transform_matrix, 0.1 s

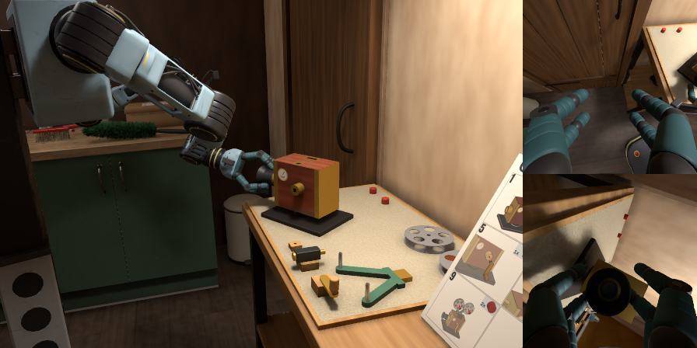R 496 -83 92, 65 -69 -31, 49 7 87, 64, tips 19 -40 131, 19 40 131, -19 25 132, -19 -26 132. L 521 222 208, 58 -28 -76, -42 -91 1, 57, tips 19 37 131, 19 -37 131, -19 -37 131, -19 37 131. Base. Camera -81 -1028 456, 48 82 -31, 85 -52 -5
right matrix: 0.582 0.488 0.650 0.496 0.717 0.067 -0.693 -0.083 -0.382 0.870 -0.311 0.092; gripper: 0.064; thumb: 0.019 -0.040 0.131; index: 0.019 0.040 0.131; middle: -0.019 0.025 0.132; ring: -0.019 -0.026 0.132
left matrix: 0.693 -0.425 0.583 0.521 -0.319 -0.905 -0.280 0.222 0.646 0.008 -0.763 0.208; gripper: 0.057; thumb: 0.019 0.037 0.131; index: 0.019 -0.037 0.131; middle: -0.019 -0.037 0.131; ring: -0.019 0.037 0.131
base: 0.000 0.000 0.000

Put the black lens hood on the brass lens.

right matrix: 0.583 0.488 0.649 0.495 0.716 0.068 -0.694 -0.083 -0.383 0.870 -0.310 0.092; gripper: 0.065; index: 0.019 0.041 0.131; middle: -0.019 0.026 0.132; ring: -0.019 -0.027 0.132
left matrix: 0.693 -0.425 0.583 0.521 -0.320 -0.905 -0.279 0.222 0.646 0.006 -0.763 0.208; gripper: 0.058; middle: -0.019 -0.038 0.131
